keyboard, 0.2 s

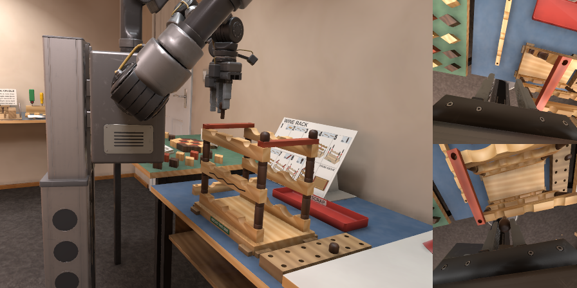R 24 80 1043, 0 100 1, 49 0 -87, 23. L 7 114 1265, 0 100 1, 48 1 -88, 44. Base. Camera 439, 1 19 98, 100 -5 0

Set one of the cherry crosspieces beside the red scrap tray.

R> d31 r2 s47 x23 L> d16 f3 s46
